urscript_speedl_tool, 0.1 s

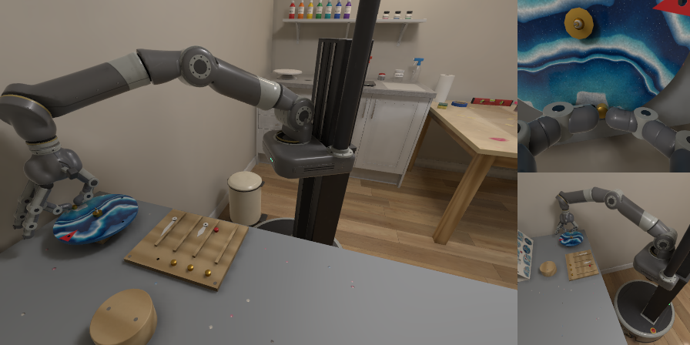R -517 428 533, -1 100 1, -54 0 -84, 6, tips 0 -17 158, 30 111 167, 0 12 160, -30 111 168. Base. Camera 486, 1 50 86, 100 -1 0

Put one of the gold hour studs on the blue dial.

speedl(in_tool([0.000, 0.000, 0.000, 0.00, 0.00, 0.00]), a=5)
rq_move(248)
set_thumb([0.000, -0.012, 0.008])
set_index([0.000, 0.000, 0.000])
set_middle([0.000, 0.015, 0.005])
set_ring([0.000, 0.000, 0.000])
set_base([0.000, 0.000, 0.00])
